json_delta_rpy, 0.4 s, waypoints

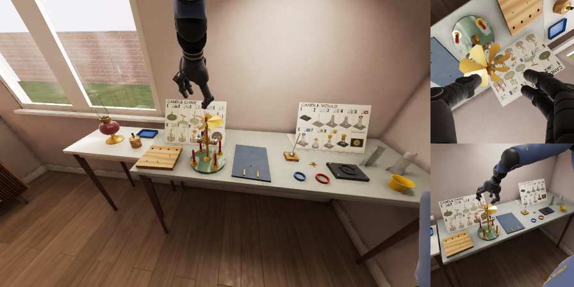R 733 -8 1195, 53 1 -85, 63 67 40, 70, tips 0 -47 176, 15 45 178, -15 45 178. Base. Head -7 34. Camera 142 -14 1375, 82 -10 -57, -12 -99 0

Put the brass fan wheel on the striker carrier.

{"arm": {"position": {"x": -11.8, "y": 9.7, "z": -1.8}, "rotation": {"roll": 0.0, "pitch": 0.2, "yaw": 0.0}, "thumb": {"thumb_x": 0.0, "thumb_y": 0.0, "thumb_z": -0.1}, "index": {"index_x": 0.0, "index_y": 0.8, "index_z": -0.2}, "middle": {"middle_x": 0.0, "middle_y": 0.0, "middle_z": -0.4}}}
